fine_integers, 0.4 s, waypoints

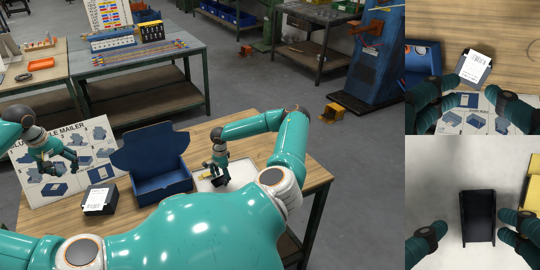R 438 -265 853, 0 1 -100, 99 15 0, 53, tips 0 -35 146, 12 35 147, -12 35 146. L 413 279 1161, 17 -13 -98, 1 99 -13, 26, tips 0 22 146, 12 -21 147, -12 -21 146. Base. Camera -358 86 1739, 76 -27 -59, -39 -92 -7
43760,-26510,85335,-20404,-23834,-90,5288,0,-3537,14553,1151,3460,14651,-1151,3462,14641,41309,27948,116111,-53,29615,-2018,2575,0,2178,14567,1151,-2114,14677,-1152,-2099,14648,0,0,0

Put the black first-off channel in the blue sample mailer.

43658,-26479,83719,-20402,-23857,-118,5231,0,-3557,14557,1151,3379,14650,-1152,3380,14641,41295,27982,116150,-54,29612,-2019,2582,0,2134,14500,1152,-2112,14623,-1151,-2079,14658,-9,-9,0
